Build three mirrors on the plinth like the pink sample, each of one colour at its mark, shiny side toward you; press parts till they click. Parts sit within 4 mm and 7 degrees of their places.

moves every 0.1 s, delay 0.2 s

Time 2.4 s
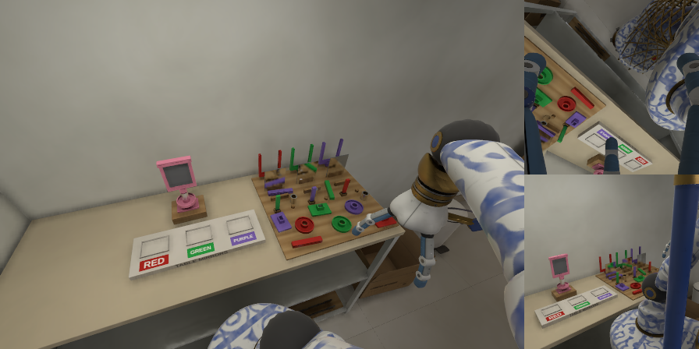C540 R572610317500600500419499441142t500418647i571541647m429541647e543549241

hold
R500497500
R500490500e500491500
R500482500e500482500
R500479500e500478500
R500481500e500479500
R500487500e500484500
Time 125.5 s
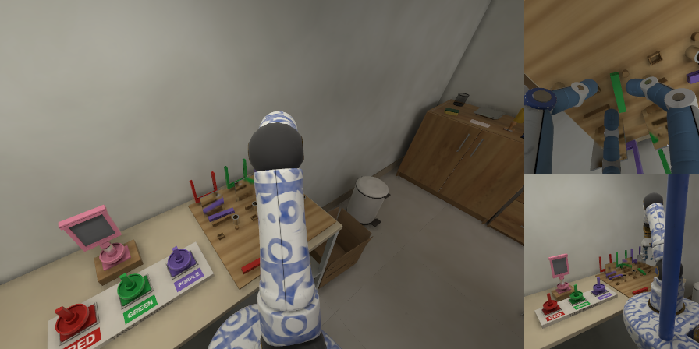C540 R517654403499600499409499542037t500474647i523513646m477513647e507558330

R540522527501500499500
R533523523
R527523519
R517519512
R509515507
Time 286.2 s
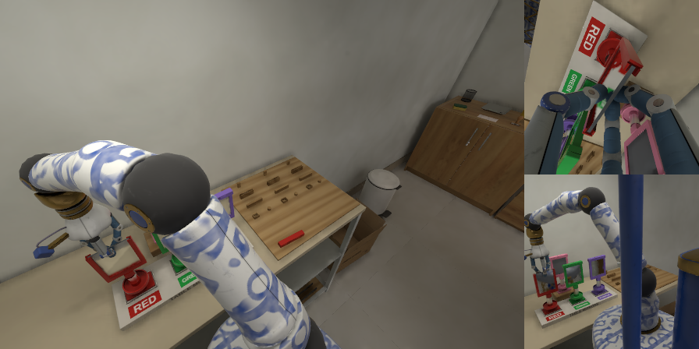C540 R401633327503600498444503582006t500486647i508505646m493505646e472550296

Rt500498500
hold
R500495500m498501500
R501486500
R505479500t500495500i505503500m494503500
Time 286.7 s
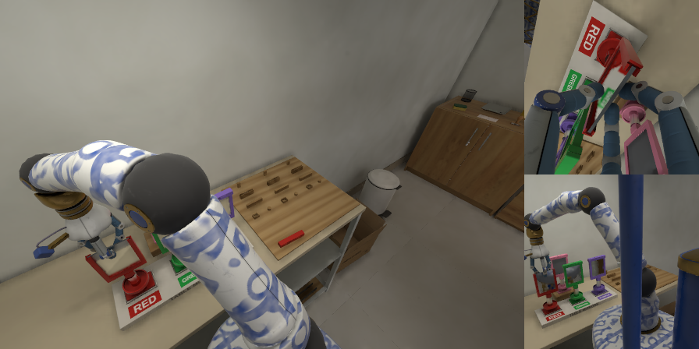C540 R401633327504600498444503582018t500482647i515509646m486508647e472550296

R513477500t500489500i510506500m490506500
R525480500i509505500m491505500
R538486501
R548494504500501500500
R553501506
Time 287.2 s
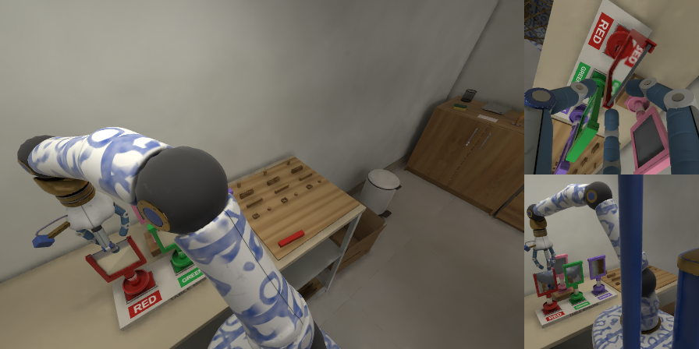C540 R409623327503600499443503582038t500472647i523514646m477513646e478546293

R554507509500501500500
R554511511
R553514513500501499500
R551516516500501499500
R550517518500501499500
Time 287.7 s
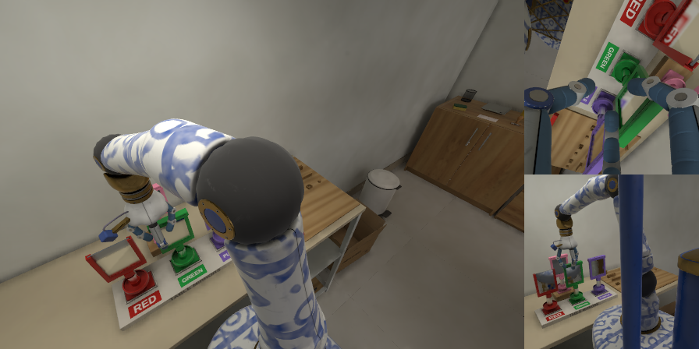C540 R438626332501600499445502583041t500471647i524514647m475514647e497539285

R549518519500501499500
R548519520
R546520522500501500500
R546521523
R546522524501501499500
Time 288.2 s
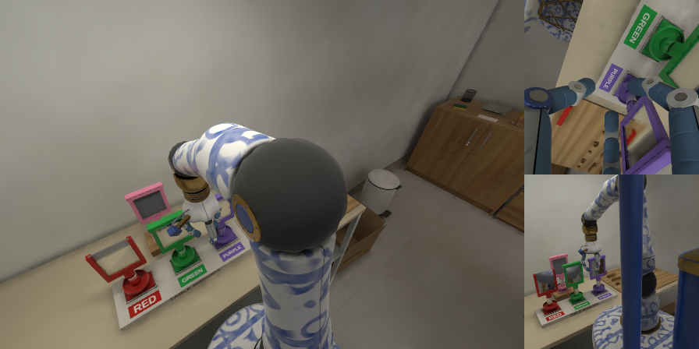C540 R464636342501600499446502584041t500471647i524514647m475514647e505537283

R545523524501501499500
R544524524501501500500
R544524524501501500500
R544524523
R543525523501501499500
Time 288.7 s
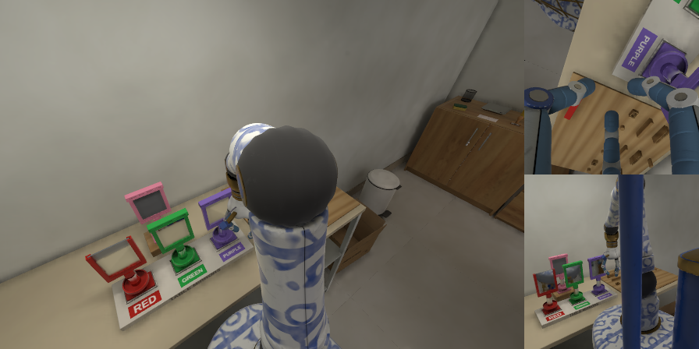C540 R489648355500600499448501585041t500471647i524514647m475514647e505538290

R542526523
R543527522501501500500
R542529520
R538529518501501500500
R532527515
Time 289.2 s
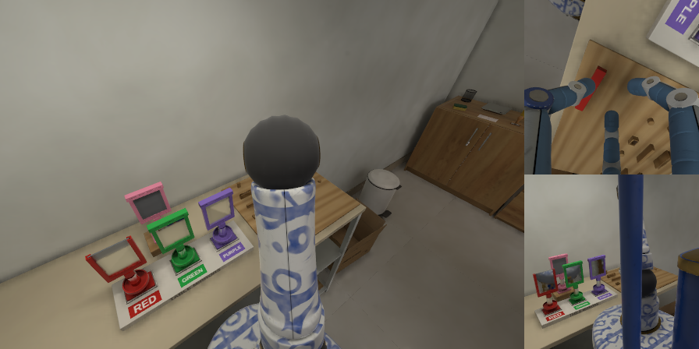C540 R513663367500600499449501586041t500471647i524514647m475514647e506543306

R523523510
R514519506
R506512503
R502505501
hold
